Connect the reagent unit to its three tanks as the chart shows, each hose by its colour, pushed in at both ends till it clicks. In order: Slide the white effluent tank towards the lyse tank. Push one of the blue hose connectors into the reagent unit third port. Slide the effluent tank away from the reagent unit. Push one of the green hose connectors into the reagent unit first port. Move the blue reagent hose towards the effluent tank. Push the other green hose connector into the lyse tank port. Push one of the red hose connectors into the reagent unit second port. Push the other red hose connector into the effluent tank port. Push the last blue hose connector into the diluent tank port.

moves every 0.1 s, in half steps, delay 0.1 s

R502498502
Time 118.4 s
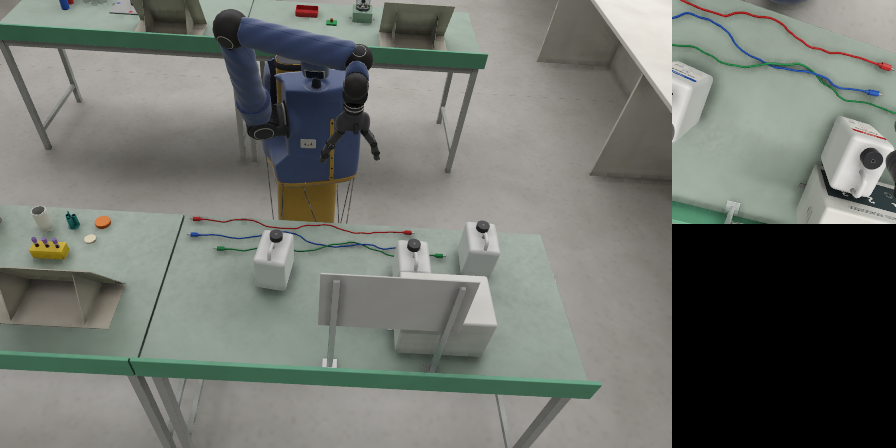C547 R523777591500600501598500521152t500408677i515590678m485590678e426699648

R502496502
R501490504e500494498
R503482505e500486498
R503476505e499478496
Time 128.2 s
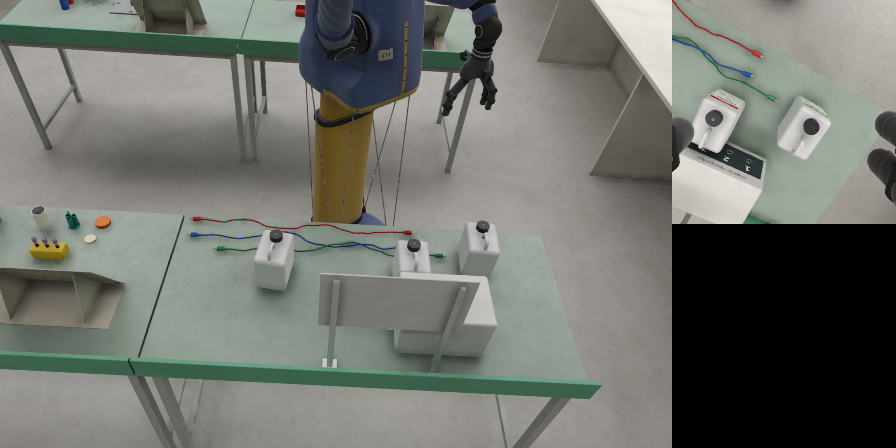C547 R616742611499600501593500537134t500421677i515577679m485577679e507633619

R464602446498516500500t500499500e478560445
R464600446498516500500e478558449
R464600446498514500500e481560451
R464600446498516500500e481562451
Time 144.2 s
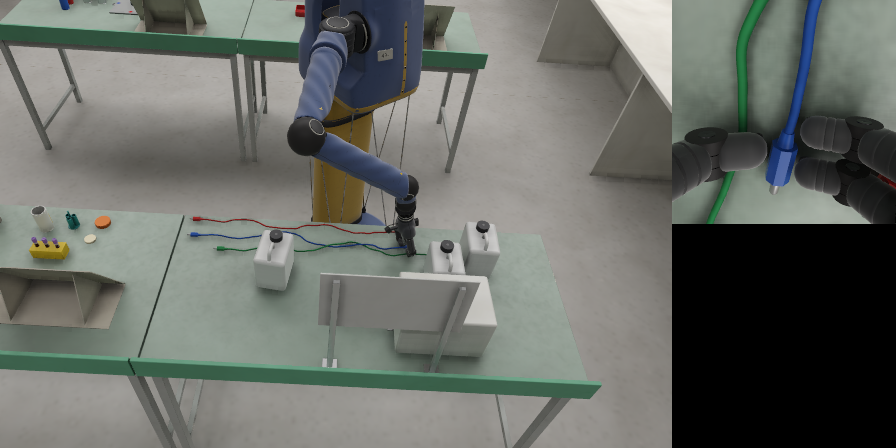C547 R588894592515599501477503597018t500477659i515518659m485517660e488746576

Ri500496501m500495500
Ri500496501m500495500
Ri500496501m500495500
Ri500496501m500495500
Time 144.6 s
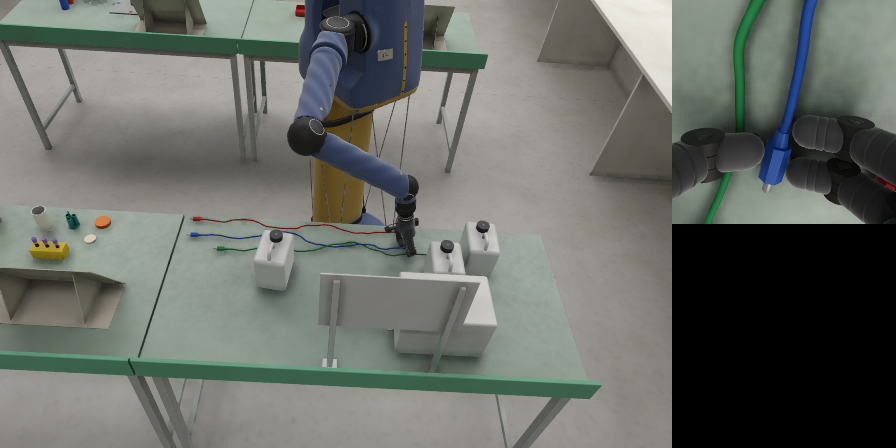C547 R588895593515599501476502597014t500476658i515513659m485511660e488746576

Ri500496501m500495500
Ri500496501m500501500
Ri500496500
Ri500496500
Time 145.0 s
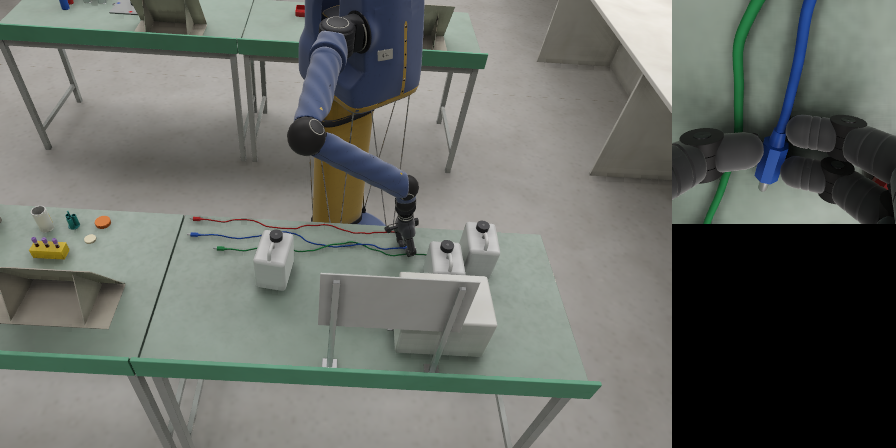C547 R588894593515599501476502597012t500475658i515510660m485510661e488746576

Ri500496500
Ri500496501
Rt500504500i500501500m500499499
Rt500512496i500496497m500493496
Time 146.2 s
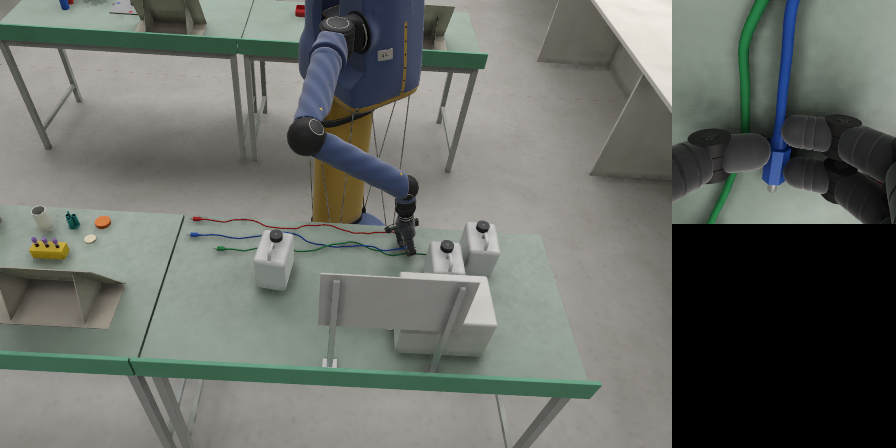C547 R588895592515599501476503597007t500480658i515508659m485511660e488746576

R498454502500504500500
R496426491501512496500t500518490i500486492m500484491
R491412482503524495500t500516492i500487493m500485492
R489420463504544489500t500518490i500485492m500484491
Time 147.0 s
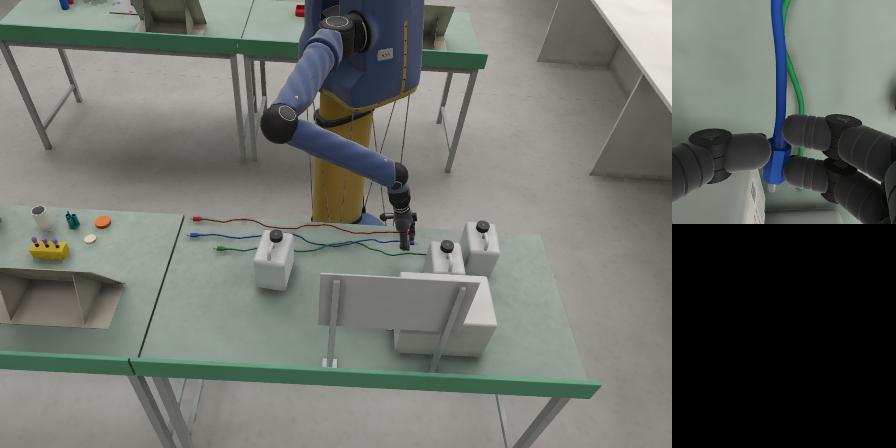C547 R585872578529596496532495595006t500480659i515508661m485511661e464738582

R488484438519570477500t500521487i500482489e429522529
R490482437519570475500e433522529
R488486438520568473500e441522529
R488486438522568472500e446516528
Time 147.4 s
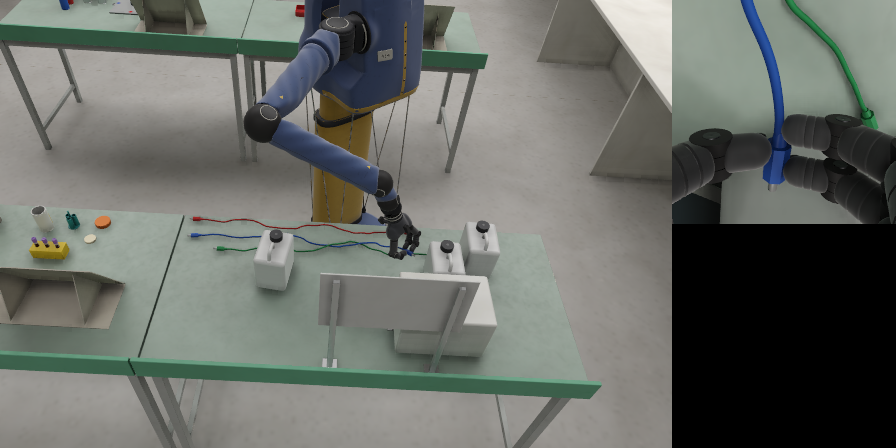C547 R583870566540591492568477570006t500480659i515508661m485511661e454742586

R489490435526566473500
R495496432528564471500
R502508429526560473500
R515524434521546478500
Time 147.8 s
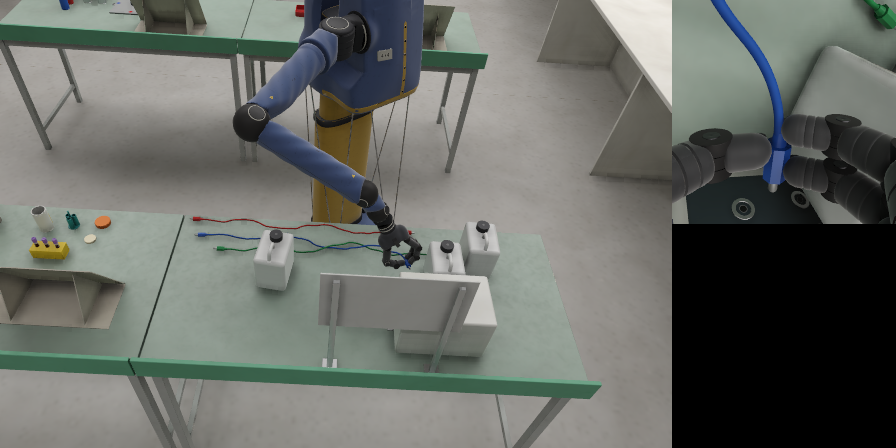C547 R582870549553584487584450520006t500480659i515508660m485511661e445747591

R526536442513530484500
R528536461506514491500
R523530476e531516486
R512516490
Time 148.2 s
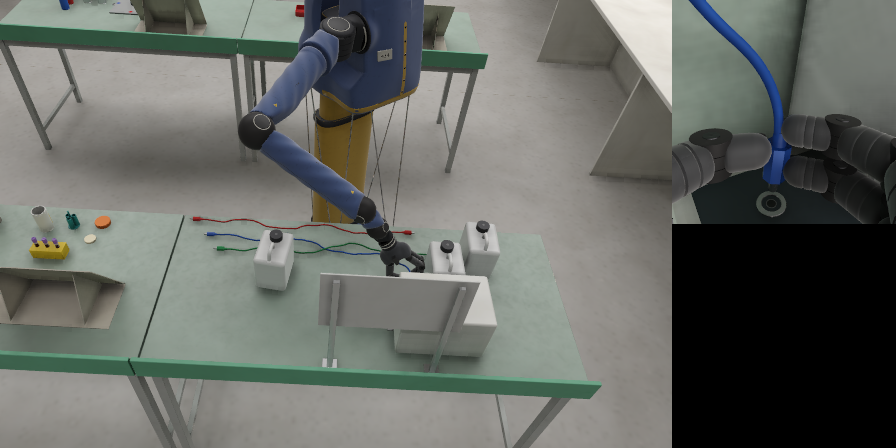C547 R587876540557581485582443504006t500480659i515508660m485511661e449752589

Rt500520488i500484490m500482489
R499496504500502500500t500517491i500486492m500484491
Rt500516492i500487493m500485492
hold
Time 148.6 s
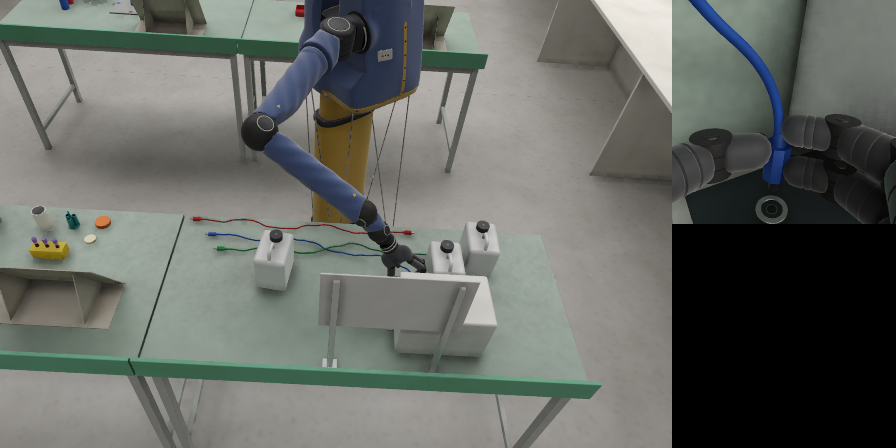C547 R588877539557581485582443504006t500480659i515508661m485511661e451752588

Rt500517491i500487492
hold
hold
R501496494
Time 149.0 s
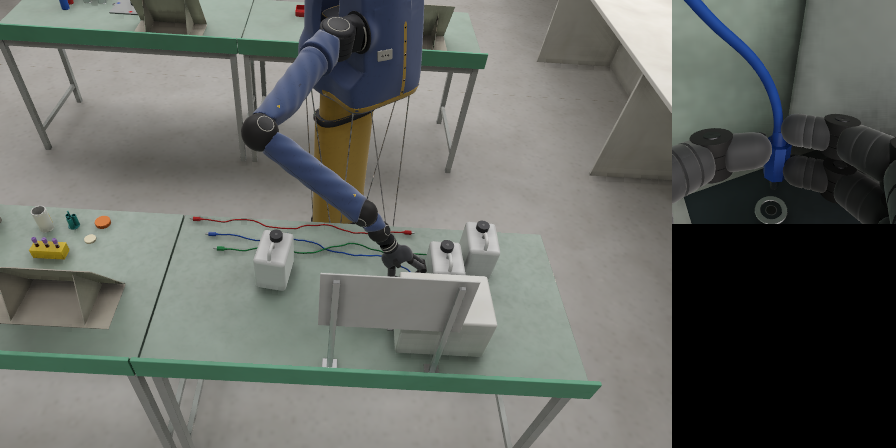C547 R588878539557581485582443504006t500480659i515508661m485511662e452752588

R501494484500498500500
R502494478
R502496482
R501496486
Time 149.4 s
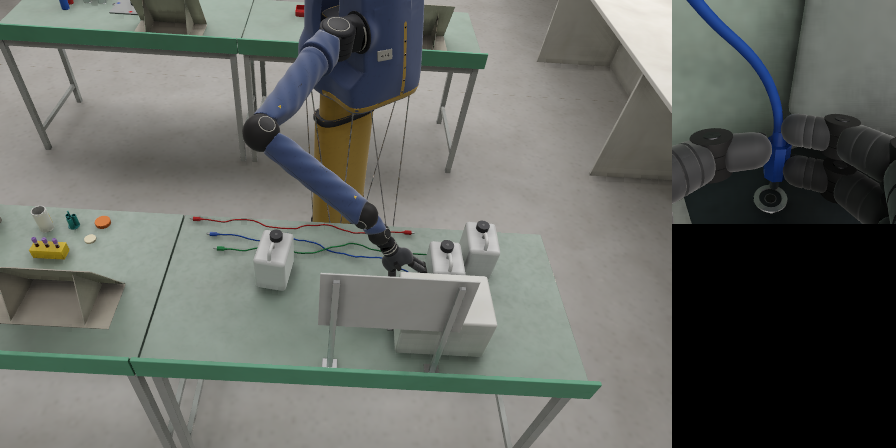C547 R588877535557581485582443504006t500480659i515508661m485511662e453752587

R500496490
R500496490
R501496486t500518489i500485491m500483490
R500496482t500520488i500483490m500482489
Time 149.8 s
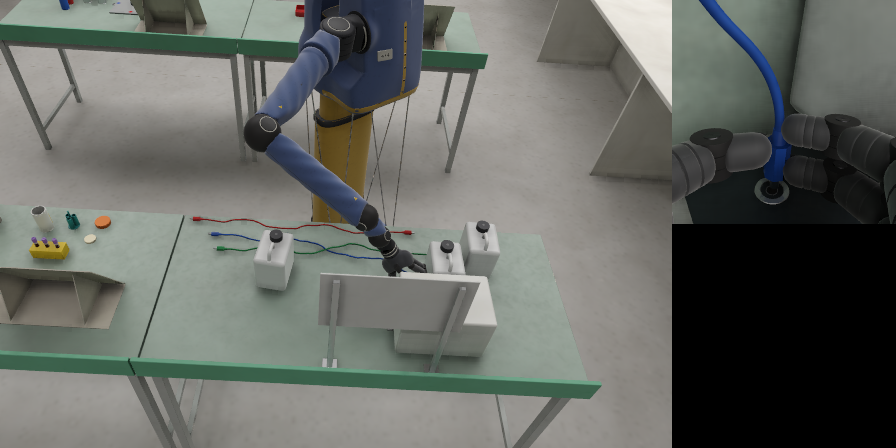C547 R588877533557581486582443504006t500480659i515508661m485511662e454752587

R501496476t500522487i500482489m500480488
R500496471t500522486i500482488
R498496467
R498492469i500482488
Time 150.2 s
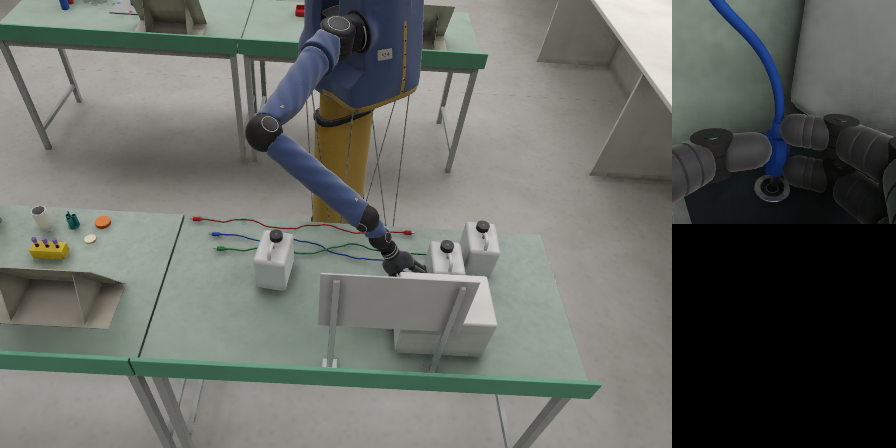C547 R588878532557581486582443504006t500480660i515507661m485510662e455753587

R496492469
hold
hold
R497492475
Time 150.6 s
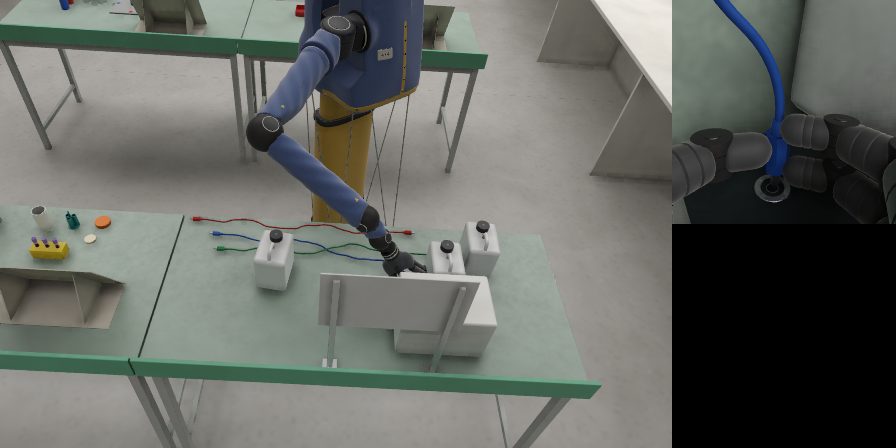C547 R588878532557581486582443504005t500480659i515507661m485510662e455753587

R498492479
R498492481
hold
hold
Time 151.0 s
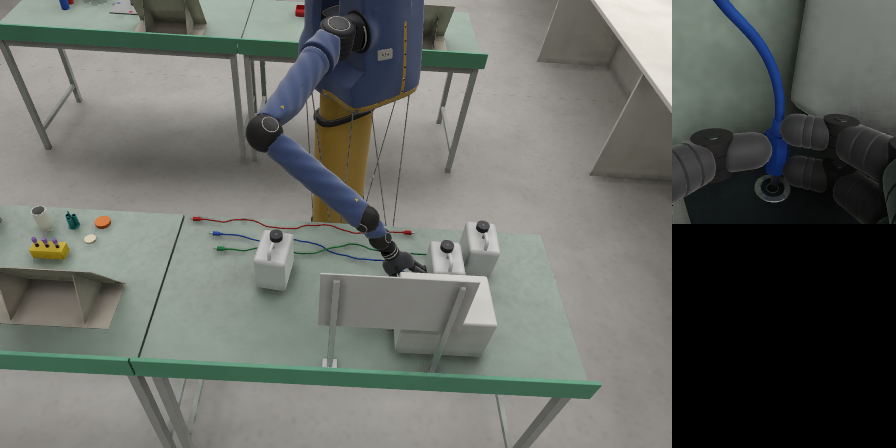C547 R588878532557581486582443504005t500480659i515507661m485510662e455753587

R497490493
R496492507
R499492526
R498494549499498504500e493494503
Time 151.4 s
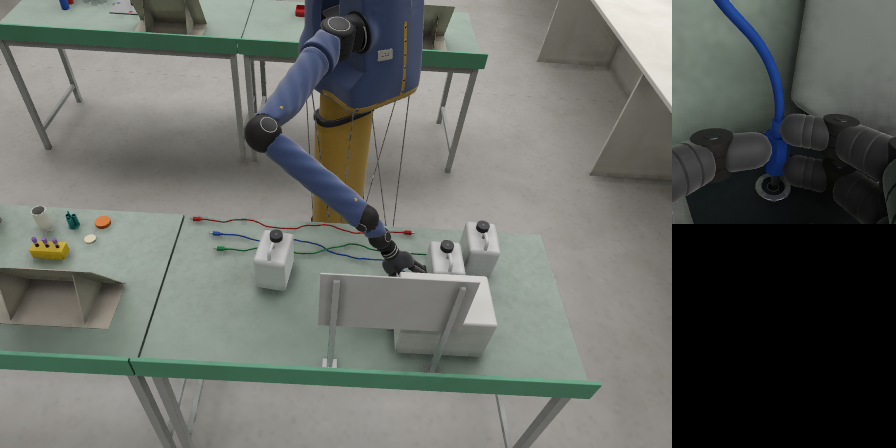C547 R588878532557581485582443504005t500480660i515507661m485510662e454753587

R496496562498494512500t500520488i500484490m500482489e500486498
R493498566496490520500t500517490i500486492m500484491
R488504559496486528500t500518489i500485491m500484490
R486508548498482532500t500520488i500484490m500482489
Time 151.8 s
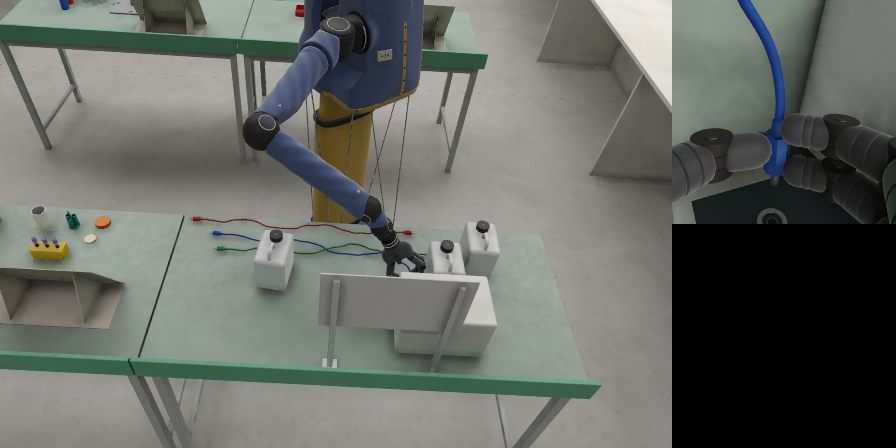C547 R586878545548587486588454511005t500480660i515507661m485510662e454750587

R484510542499480536500t500522486i500482488m500481487
R482512537498480538500t500523485m500480487
R483510535500478539500e578474469
R483512533503478537500
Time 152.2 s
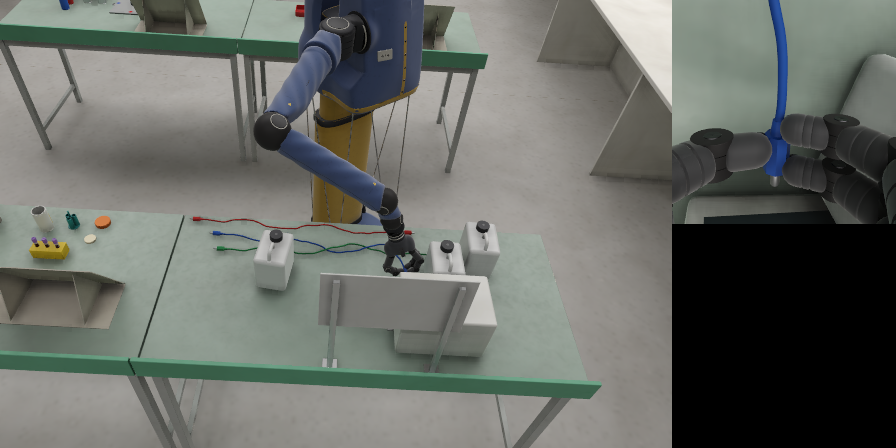C547 R582881552529595490594474523005t500480660i515507661m485510662e462747583

R484518531503478537500
R484528531503480535500
R489532524503486527500
R493536517502492519500
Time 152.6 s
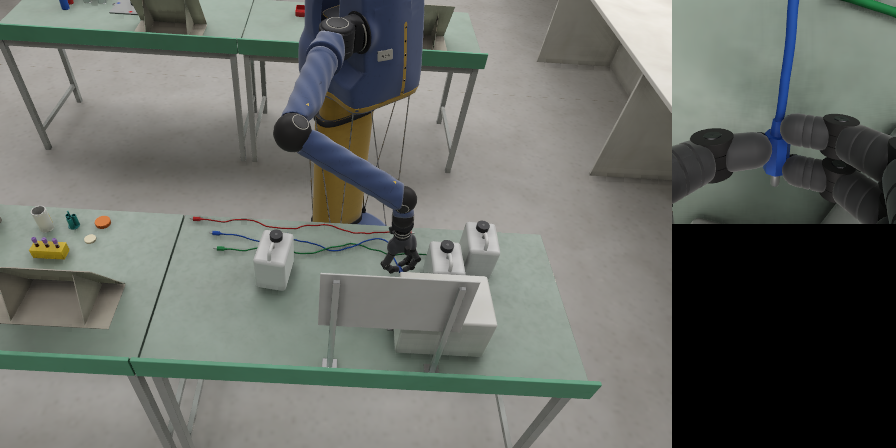C547 R578886558508600494593495537005t500480660i515507662m485510662e478744578

R496530509t500522487m500481488
R499520506501498504500t500519489i500485491m500483490
R498512502t500518490i500486491m500484491
R500508502
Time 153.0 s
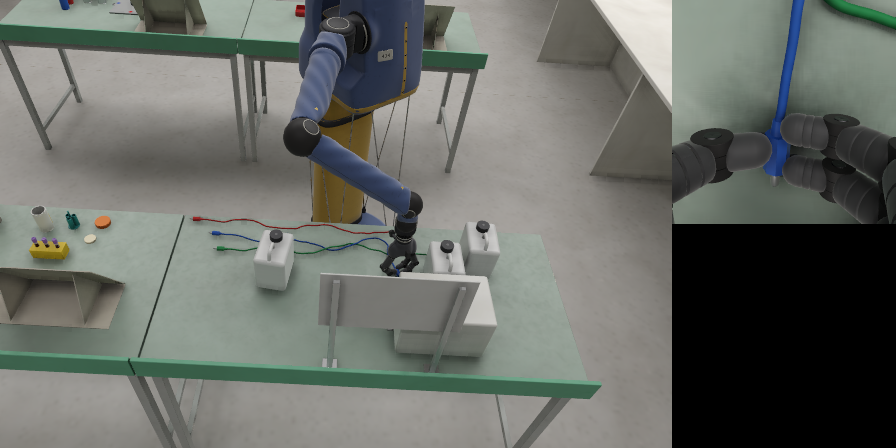C547 R577892560502600495592500540005t500480660i515507662m485510662e485746577

hold
hold
R501498504
hold
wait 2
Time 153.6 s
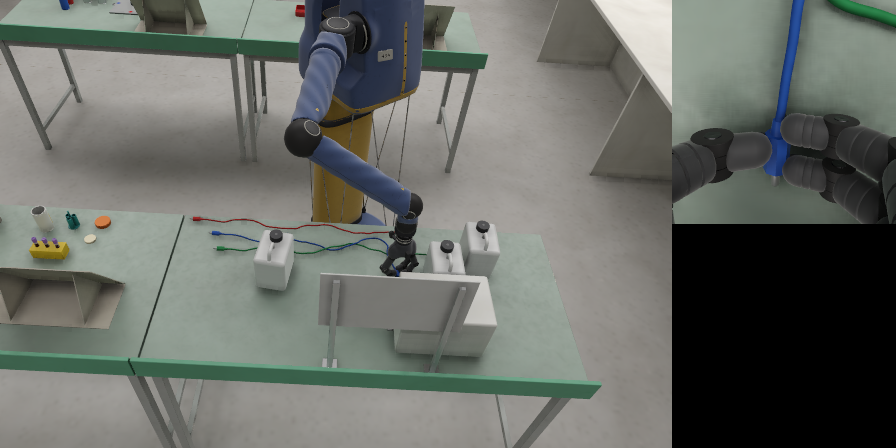C547 R577893560502600495592500540005t500480660i515507662m485510662e486747577

Rt500516491i500489492m500487491
Rt500506496i500500496m500498495
Rt500496498i500513498m500511497
Rt500492500i500514498m500514498
Rt500490501i500517500m500515500
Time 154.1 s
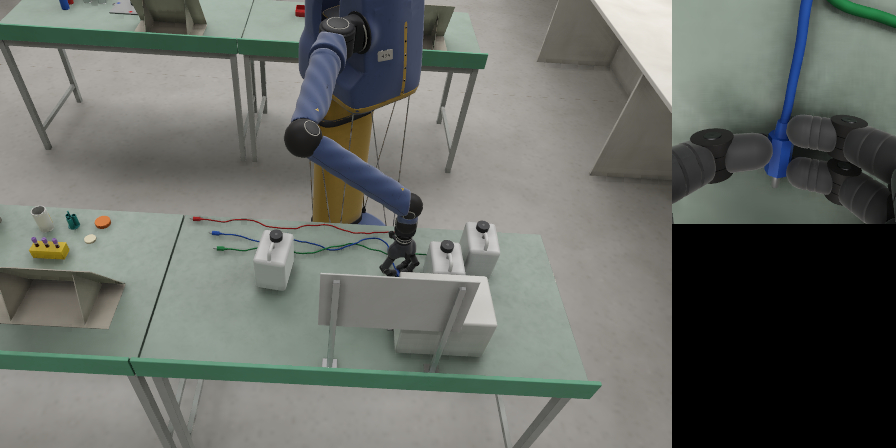C547 R577894560502600495592500540012t500480658i515514659m485515659e486747577

Rt500495501i500510501m500508501
Rt500499500i500505501
Rt500500499
hold
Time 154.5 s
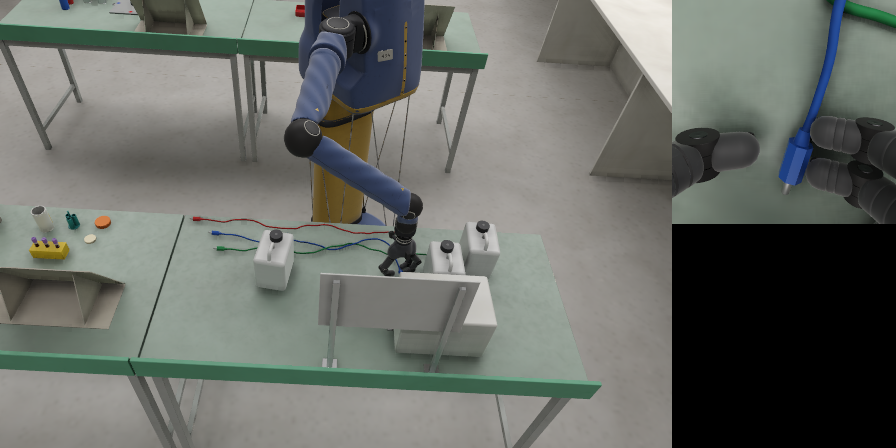C547 R577893560502600495592500540031t500473659i515526660m485526660e486747577

hold
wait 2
R500498502498498500500
R499500504498494500500
R497502505498490500500
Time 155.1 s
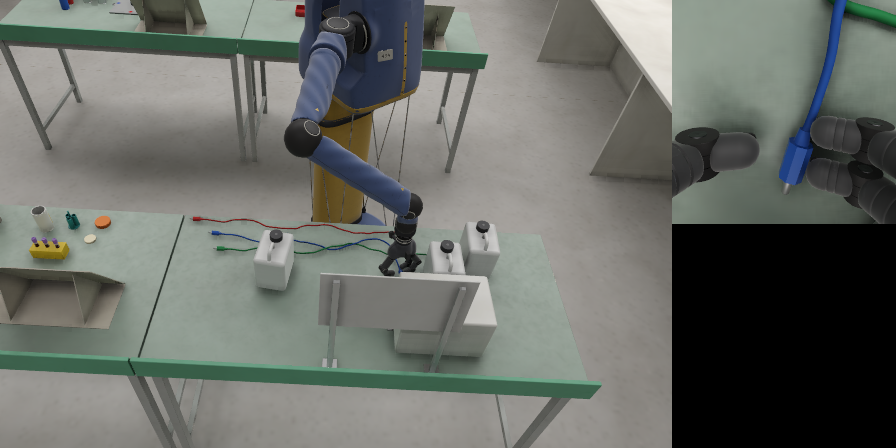C547 R577894560502600495591500541031t500473658i515526660m485526660e486747577

R495504505498490500500
R495504505498492500500
R495504505498492500500
R495504505496490499500
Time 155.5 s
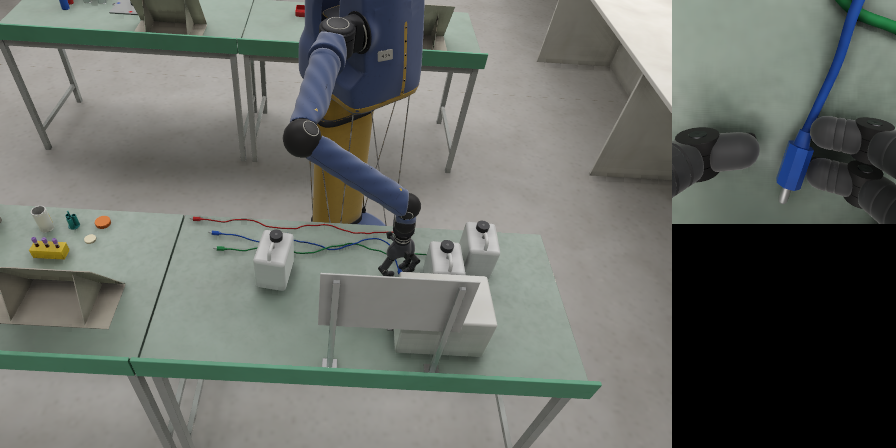C547 R576895560503600494589500546031t500473658i515526660m485526660e485748577

R495504505496490499500i500500501e500498500
R495504505498492500500
hold
hold
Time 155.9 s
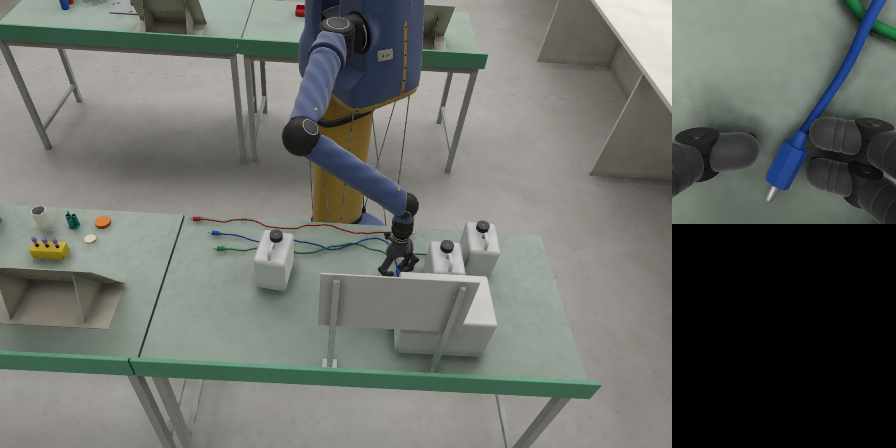C547 R576895560504600493585500552030t500472658i515525659m485526660e484746577

hold
R499498506496508501500i500501503
R499494506492516500500
R501494506490520498500
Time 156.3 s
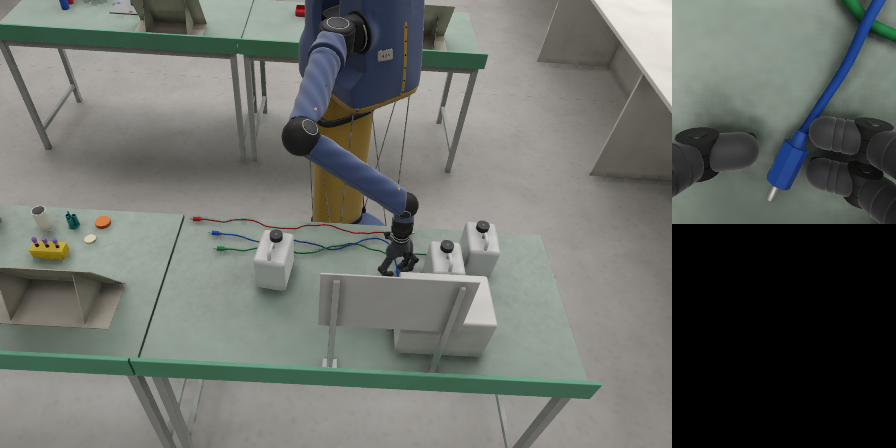C547 R575895561503600492587501549030t500472658i515525659m485526660e484747577

R503494507490520498500i500502502
R505498507490520498500
R507500507490520498500i500502502
R505502507490522498500i500503502
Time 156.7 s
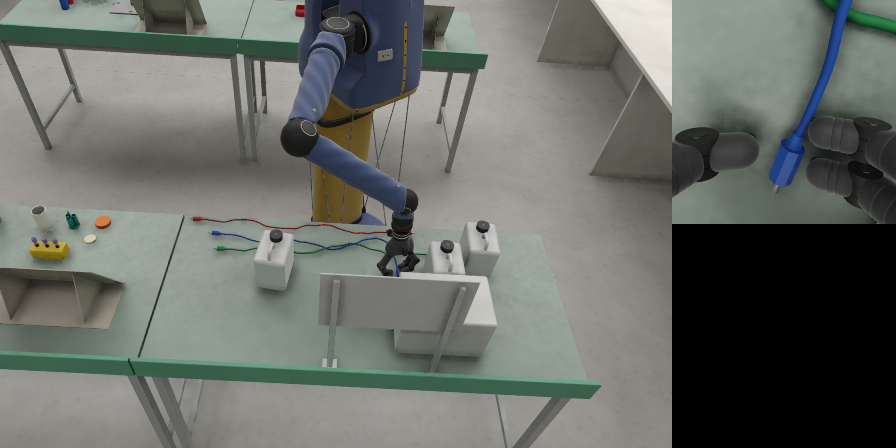C547 R576894561503599485593503536030t500472658i515524660m485526660e483748577

R505504507490520498500
R503504505492512498500i500505503
Ri500507503
Ri500508504
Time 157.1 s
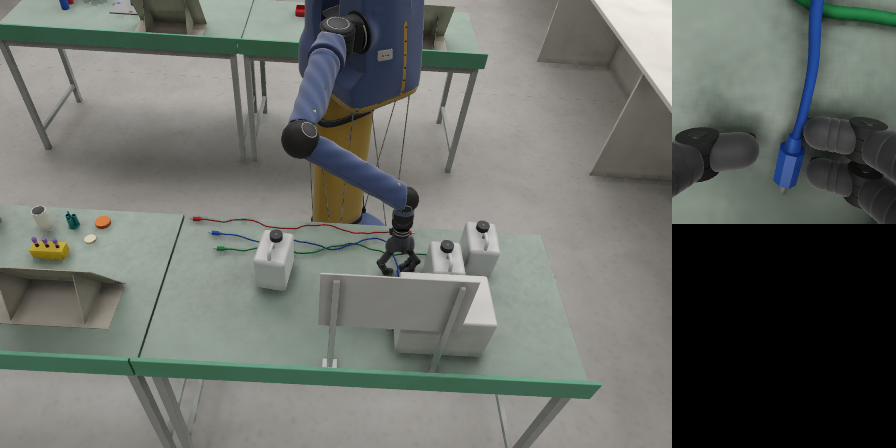C547 R576894561503598479597503525029t500472658i515522658m485526660e484749577

Ri500509504
Ri500510505
R504502501506500501500i500510505
R506502501512498502500i500511505
